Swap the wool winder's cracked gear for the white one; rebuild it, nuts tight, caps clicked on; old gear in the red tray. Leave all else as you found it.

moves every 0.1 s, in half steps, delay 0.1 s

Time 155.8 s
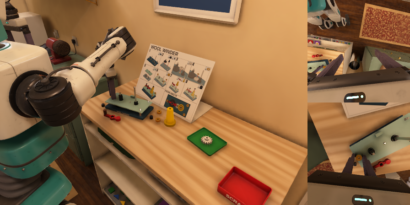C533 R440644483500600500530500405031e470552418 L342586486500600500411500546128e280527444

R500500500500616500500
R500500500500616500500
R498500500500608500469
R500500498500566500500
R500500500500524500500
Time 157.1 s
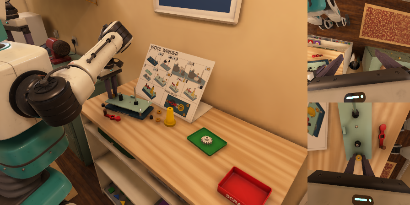C533 R440644483500600500442501418024e468548418 L342586486500600500411500546128e280527444

R500500500500386502500
R500500500500384502500
R500500500500384500500
R500500500500384500500
R500500500500384500500
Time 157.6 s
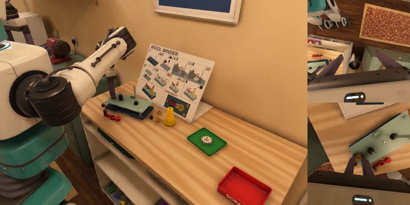C533 R440644483500600500555500416024e471554418 L342586486500600500411500546128e280527444

R500500500500386500500
R500500500500386500500e502506500
R500500500500384500500
R500500500500384500500
R500500500500384500500
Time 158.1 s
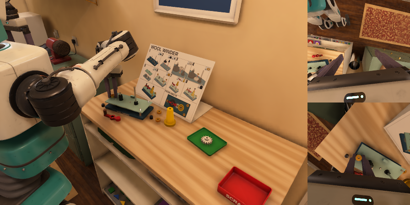C533 R440644483500600500600500510024e472556418 L342586486500600500411500546128e280527444

R500500500500384500500
R500500500500386500500
R500500500500386500500
R500500500500384500500
R500500500500384500500
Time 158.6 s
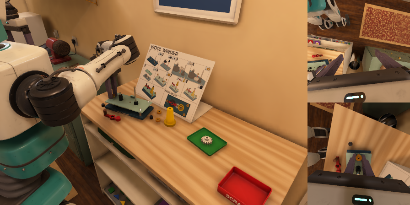C533 R440644483500600500537500593024e473559418 L342586486500600500411500546128e280527444

R500500500500384500500
R500500500500384500500e500502500
R500500500500384500500
R500500500500386500500
R500500500500386500500
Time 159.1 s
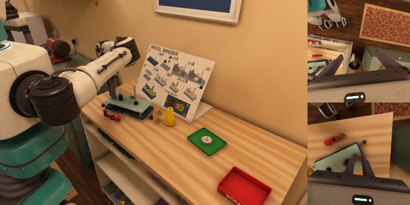C533 R440644483500600500443500582024e473560417 L342586486500600500411500546128e280527444

R500500500500392500510
R500500500500432500507
R500500500500476500500
hold
hold
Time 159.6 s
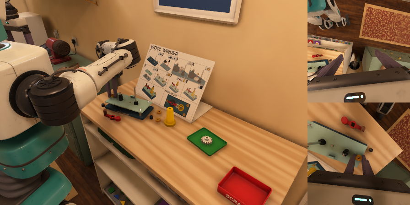C533 R440644483500600500403500523025e474562417 L342586486500600500411500546128e280527444

hold
R500500500500508500500
R500500500500548500500
R500500500500592500500
R500500500500612500500e498488500
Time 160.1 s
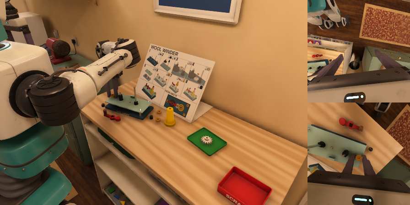C533 R440644483500600500407500538031e474562417 L342586486500600500411500546128e280527444

R500500500500616500500
R500498502500616500500
R500500500500616500500
R500500500500614500500
R500500500500614500500
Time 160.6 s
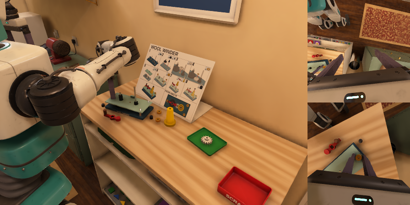C533 R440643483500600500490500599031e473559418 L342586486500600500411500546128e280526444

R500500500500616500500
R500500500500616500500
R498498500500614500500e496484499
R500498500500614500500
R500500500500616500500
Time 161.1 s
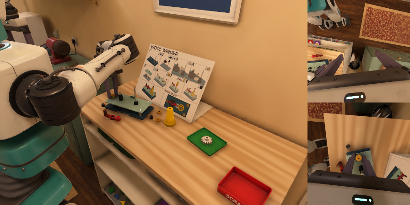C533 R440643483500600500589500546031e472556418 L342586486500600500411500546128e280527444

R500500500500616500500
R500500500500616498500
R500500500500616498500
R500500500500614500500
R500500500500614500500
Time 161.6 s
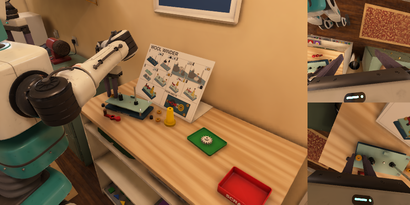C533 R440643483500600500587500451031e471554418 L342586486500600500411500546128e280527444

R500500500500616500500e490480500
R500500500500616500500
R500500500500614500500
R500500500500614500500
R500500500500616500500
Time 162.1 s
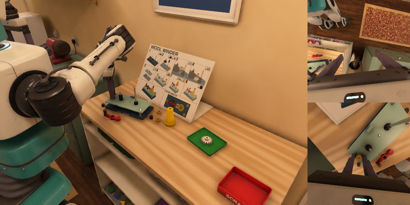C533 R440644483500600500487500401031e469550418 L342586486500600500411500546128e280527444

R500500500500608500469
R500500500500566500500
R500500500500524500500
hold
hold
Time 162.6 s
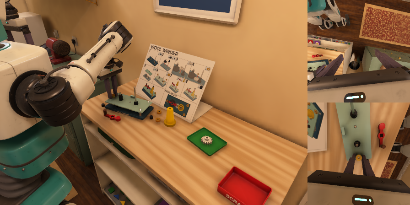C533 R440643483500600500431500428023e467548418 L342586486500600500411500546128e280527444

hold
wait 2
R500500500500450500500
R500500500500402500500
R500500500500386500500
R500500500500386500500
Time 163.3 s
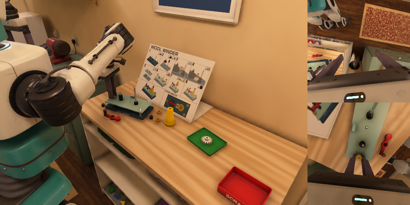C533 R440643483500600500482500402022e469550418 L342586486500600500411500546128e280527444

R500500500500386500500
R500500500500384500500
R500500500500384500500
R500500500500384500500
R500500500500384500500
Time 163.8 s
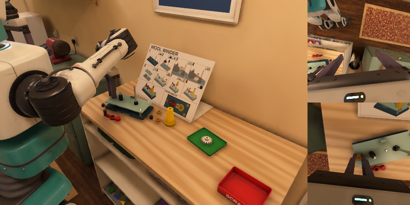C533 R440643483500600500579500438022e471554418 L342586486500600500411500546128e280527444

R500500502500386500500
R500500502500386500500
R500500502500384500500e500504500
R500500502500384500500
R500500502500384500500
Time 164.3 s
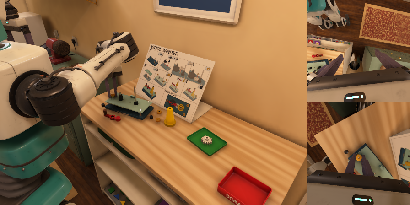C533 R440643483500600500595500531022e472556418 L342586486500600500411500546128e280526444

R500500502500384500500
R500500502500386500500
R500500502500386500500
R500500502500384500500
R500500500500384500500
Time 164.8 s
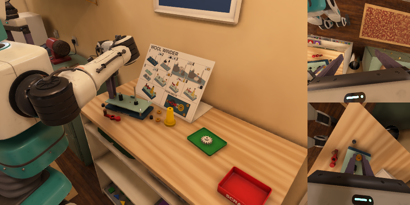C533 R440643483500600500517500599022e473559418 L342586486500600500411500546128e280526444

R500500500500384500500
R500500500500384500500
R500500500500384500500
R500500500500386500500
R500500500500394500510
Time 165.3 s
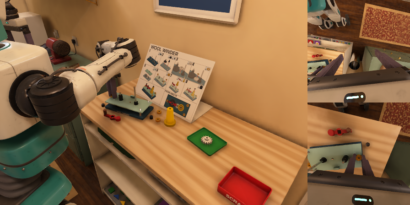C533 R440643483500600500414500551022e474562417 L342586486500600500411500546128e280526444

R500500500500432500509
hold
hold
hold
hold
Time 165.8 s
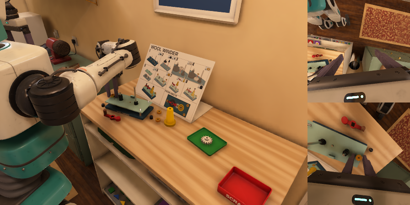C533 R440643483500600500403500524031e474562417 L342586486500600500411500546128e280526444

R500500500500508500500
R500500500500548500500e498490500
R500500500500592500500
R498500500500610500500
R500498500500614500500
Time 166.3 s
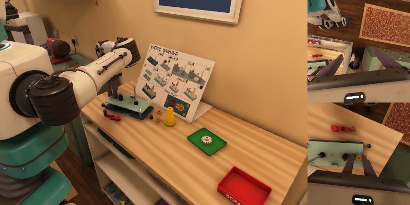C533 R440643483500600500424500564031e474561417 L342586486500600500411500546128e280527444

R500498500500616500500
R500500500500616500500
R500502500500616500500
R500500500502616500500e500490500
R498500500502614500500
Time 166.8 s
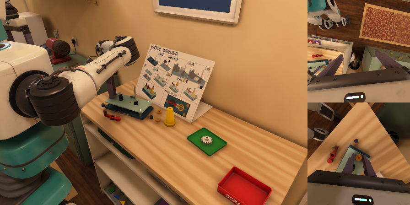C533 R440643483500600500522500598031e473560418 L342586486500600500411500546128e280527444

R500500500500614500500
R500500500500616502500
R500500500500616500500e496486499
R500500500500616500500
R498500502500614500500
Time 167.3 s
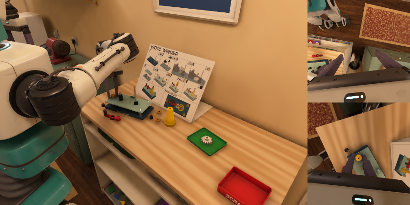C533 R440643483500600500597500526031e472557418 L342586486500600500411500546128e280526444

R500500500500614500500
R502500500500616500500
R500500500500616500500
R500500500500616500500e492482501
R500498500500614500500
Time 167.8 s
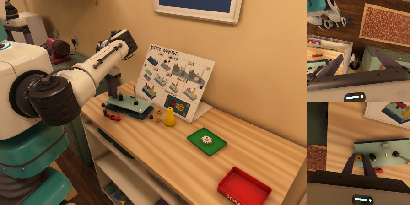C533 R440643483500600500559500419031e471553418 L342586486500600500411500546128e280526444

R500498500500614500500
R500500498500616500500
R500500500500616500500
R500500500498614500500
R500500500498606500469
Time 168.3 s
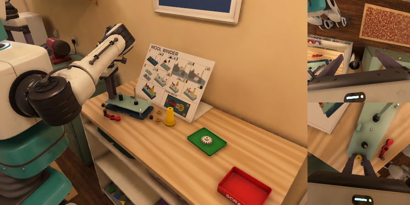C533 R440643483500600500456500410031e468549418 L342586486500600500411500546128e280526444

R500500500500568500500
R500500500
hold
hold
R500500500500500500500
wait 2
R500500500500452500500
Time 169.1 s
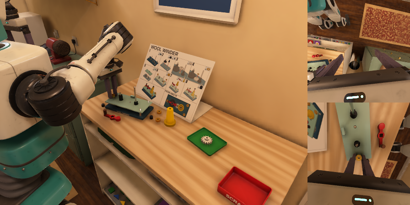C533 R440643483500600500431500428023e468549418 L342586486500600500411500546128e280526444

R500500500500402500500
R500500500500386500500
R500500500500386500500
R500500500500384500500
R500500500500384500500
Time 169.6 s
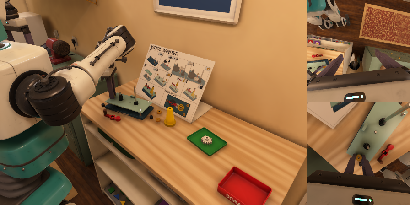C533 R440643483500600500503500400023e470552418 L342586486500600500411500546128e280526444

R500500500500386500500
R500500500500386500500
R500500500500384500500e502506500
R500500500500384500500
R500500500500384500500
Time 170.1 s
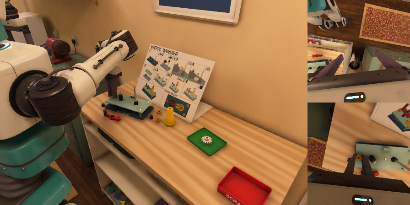C533 R440643483500600500590500457023e471555418 L342586486500600500411500546128e280527444

R500500500500384500500
R500500500500384500500
R500500500500386500500
R500500500500386500500
R500500500500384500500
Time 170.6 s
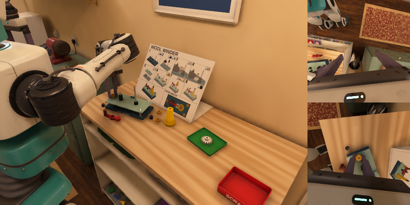C533 R440643483500600500580500560023e473557418 L342586486500600500411500546128e280527444

R500500500500384500500
R500500500500384500500
R500500500500384500500
R500500500500384500500e500500500
R500500500500386500500
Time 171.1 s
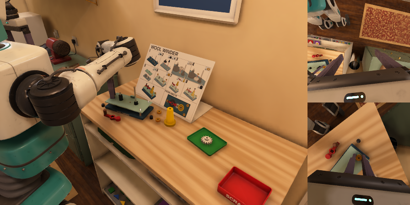C533 R440643483500600500473500596023e474560417 L342586486500600500411500546128e280526444

R500500500500386500500
R500500500500384500500
R500500500500392500510
R500500500500432500507
hold
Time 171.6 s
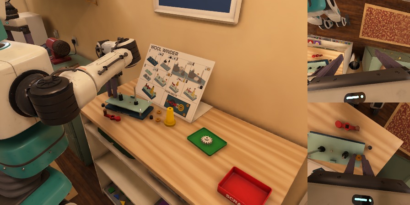C533 R440643483500600500404500527023e474561417 L342586486500600500411500546128e280526444

hold
hold
hold
R500500500500508500500
R500500500500548500500
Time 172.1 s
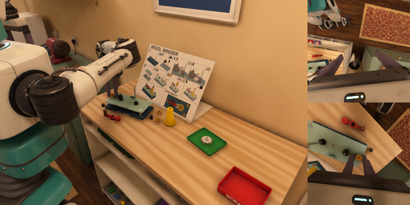C533 R440643483500600500403500524030e474561417 L342586486500600500411500546128e280526444

R500500500500592500500
R500500500500612500500
R500500500500614500500
R500500502500614500500e496488499
R500500502500616500500
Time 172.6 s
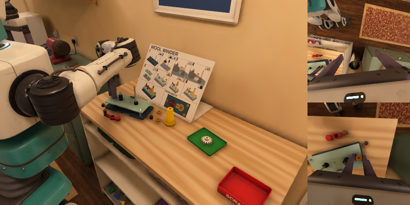C533 R440643483500600500448500585030e474561417 L342586486500600500411500546128e280526444

R500498500500616500500
R500498500500616500500
R500500500500616500500
R498500500500614500500
R498500500500614500500
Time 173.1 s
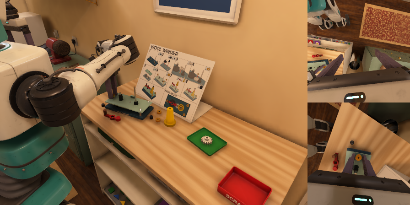C533 R440643483500600500561500579030e472558418 L342586486500600500411500546128e280527443

R500500500500616500500
R500500500500616500500e496484499
R500500500500614500500
R500500500500614500500
R502500498500616498500
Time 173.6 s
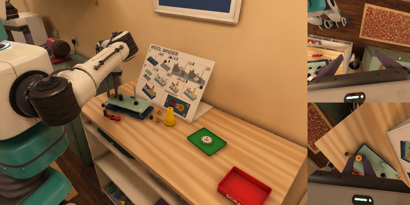C533 R440643483500600500599500483030e471555418 L342586486500600500411500546128e280527444

R500500500500616498500
R500500500500616500500
R500500500500616500500
R500500500500614500500
R498500500500614500500
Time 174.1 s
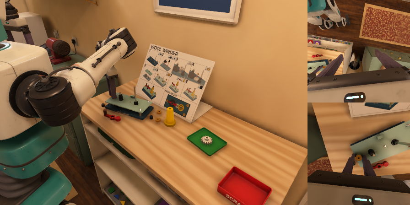C533 R440643483500600500530500404030e470552418 L342586486500600500411500546128e280527444

R500500500500616500500
R500500500500616500500e488480500
R500500500500606500469
R500498500500566500500
R500500500500524500500
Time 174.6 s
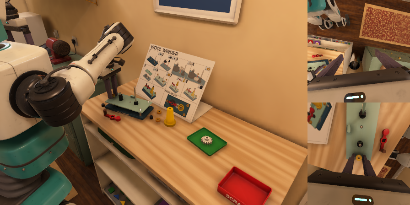C533 R440643483500600500434500424030e468548418 L342586486500600500411500546128e280527444

hold
hold
hold
hold
hold
R500500500500452500500
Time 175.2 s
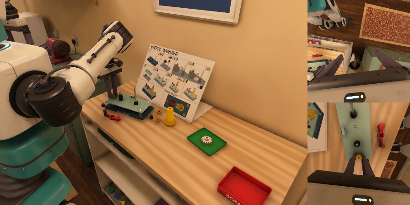C533 R440643483500600500431500428023e467548418 L342586486500600500411500546128e280527444

R500500500500402500500
R500500500500386500500
R502500500500386500500
R502500500500384500500
R502500500500384500500
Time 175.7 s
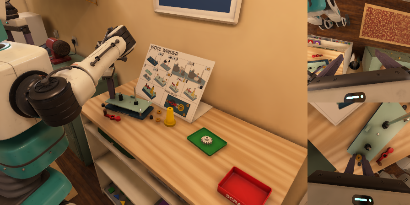C533 R440643483500600500514500401023e470551418 L342586486500600500411500546128e280527444

R502500500500386500500
R502500500500386500500
R502500502500384500500
R500500502500384500500
R500500502500384500500
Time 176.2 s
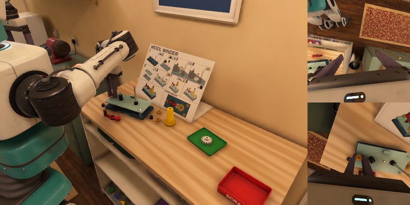C533 R440643483500600500597500477023e472556418 L342586486500600500411500546128e280527444

R500500502502384500500
R500500502502386500500e502500500
R500500502500386500500
R500500502500384500500
R500500502500384500500
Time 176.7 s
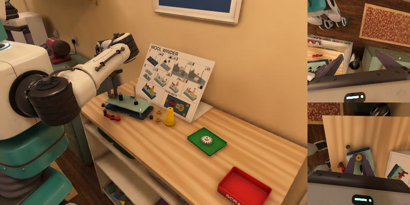C533 R440643483500600500573500568023e472557418 L342586486500600500411500546128e280526444

R500500502500384500500
R500500502500384500500
R500500502500384500500
R498500500500384502500
R498500500500384500500
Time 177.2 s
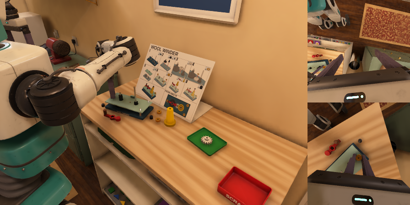C533 R440643483500600500463500593023e474560417 L342586486500600500411500546128e280527444

R498500500500386500500
R500500500500386500500
R500500500500384500500
R500500500500384500500
R500500500500392500500
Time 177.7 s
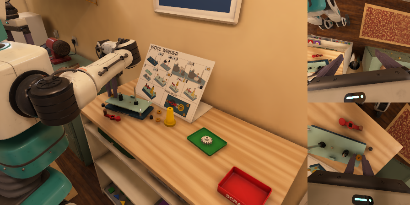C533 R440643483500600500402500520023e474562417 L342586486500600500411500546128e280527444

R500498500500434500500
R500496500500476500500
R500496500
hold
hold
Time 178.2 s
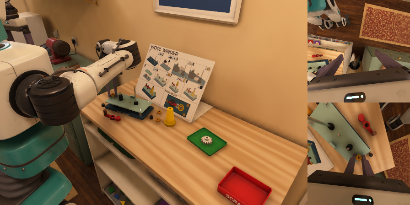C533 R440642483500600500402500480023e475562417 L342586486500600500411500546128e280527444

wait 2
R500488500
R498476500500504500500
R490474500500526500500e491476505
R482480501498554500500e485478504
R473490504498576500500e479488507
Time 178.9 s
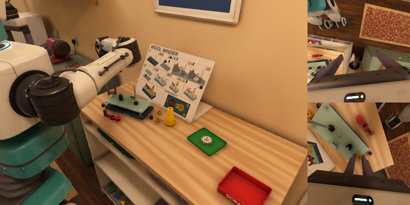C533 R438638483500600500400500494023e473558418 L342586486500600500411500546128e280527444

R467502503500592500500e476502512
R465510504500598500500e476502508
R465516504500600500500
R465518504500600500500
R465520502502600500500
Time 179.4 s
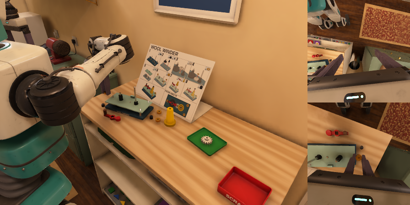C533 R430639484500600500425500566023e467559420 L342586486500600500411500546128e280526444

R465522502502600500500
R465526502500600500500
R465530504500600500500
R467532505502596500500
R475540502502572500500
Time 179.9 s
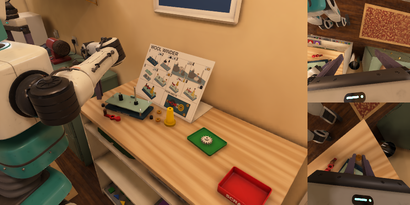C533 R420647485500600500519500598023e457563423 L342586486500600500411500546128e280526444

R486544502500546500500
R494534501500522500500
R498522502500508500512
R498510500
hold
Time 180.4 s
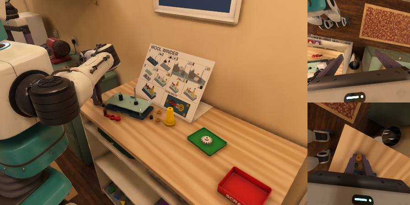C533 R417655485500600500548500588023e454567423 L342586486500600500411500546128e280526444

hold
R502500500
hold
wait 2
R500486500
R502468500
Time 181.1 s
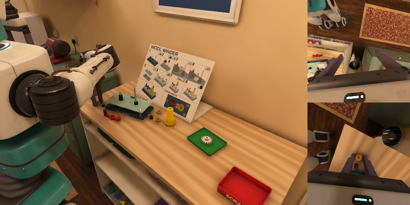C533 R417656485500600500548500588035e454568423 L342586486500600500411500546128e280526444

R518446499
R539430496500500500492
R564430492
R583438491
R595448489
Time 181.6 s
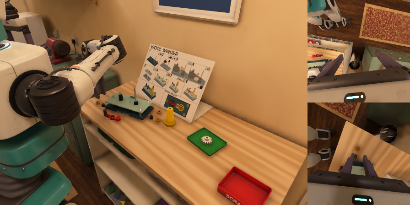C533 R427639484500600500548500588035e467556420 L342586486500600500411500546128e280526444

R599456490
R601464488
R603474489e556482465
R601486488e550488466
R591498489e541498472
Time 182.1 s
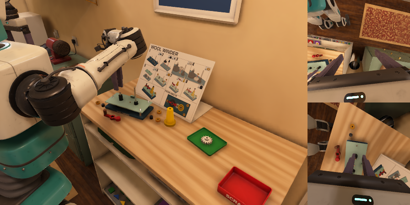C533 R455629481500600500548500588027e484551411 L342586486500600500411500546128e280527444

R562510494
R533520497
R512514500
hold
hold
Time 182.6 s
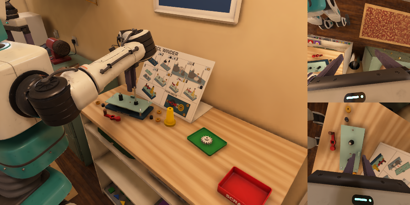C533 R467632480500600500548500588027e487552409 L342586486500600500411500546128e280527444

hold
hold
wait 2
R500514500
R500530500
R500548500
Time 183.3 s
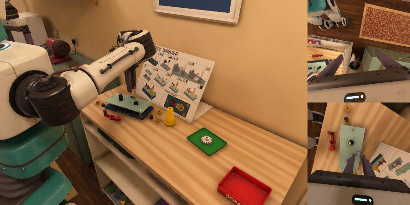C533 R467635480500600500548500588027e487554409 L342586486500600500411500546128e280527444

R500554500
R498544500
R500528500
hold
hold
